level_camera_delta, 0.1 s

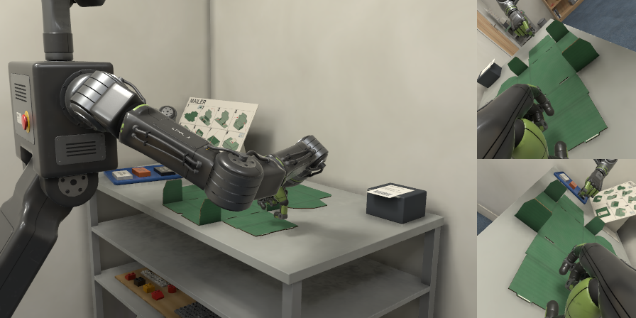R 80 397 1222, -7 99 12, -54 -13 83, 25, tips 16 19 106, 16 75 107, 6 43 74, -10 40 66, -21 39 59. L -190 395 1639, 8 99 -10, -55 12 83, 24, tips 16 -20 107, 17 -74 108, 6 -43 74, -10 -40 66, -21 -39 60. Base. Camera 442, 0 20 98, 100 0 0

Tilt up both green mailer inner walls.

R480526484500500500501t500500500i500500500m500500500r500500500l500500500 L477526487500500500501t500500500m500500500r500499499l500500500 B500500500
